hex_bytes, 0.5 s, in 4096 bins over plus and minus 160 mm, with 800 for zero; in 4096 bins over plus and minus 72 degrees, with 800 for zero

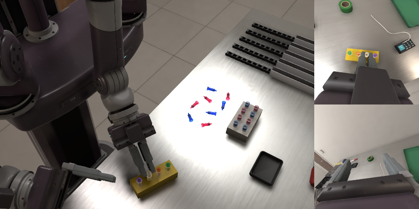R -103 537 218, 98 7 -20, -22 35 -91, 94. L -30 662 363, 35 71 -61, -89 5 -45, 11. Camera 717, -1 76 64, 100 1 0

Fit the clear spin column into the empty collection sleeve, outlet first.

8008008008008008000007E1805820800800800FFF
